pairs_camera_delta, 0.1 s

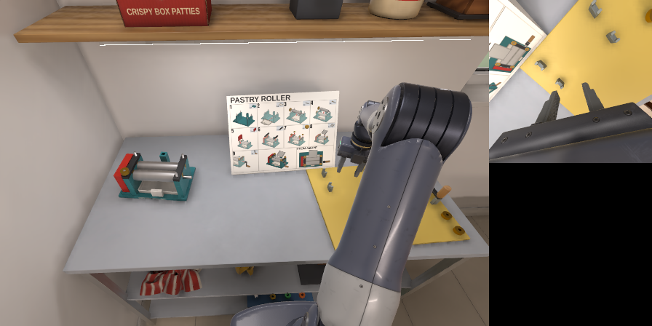R 351 26 807, -1 69 72, 94 25 -24, 46. Base. Head -3 46. Camera 718, 0 -69 -72

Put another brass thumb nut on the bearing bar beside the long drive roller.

position x=+54 y=+7 z=+8 rotation rx=+0.4 ry=-3.5 rz=-4.3 | base forward=+0 left=+0 turn_left=+0.0
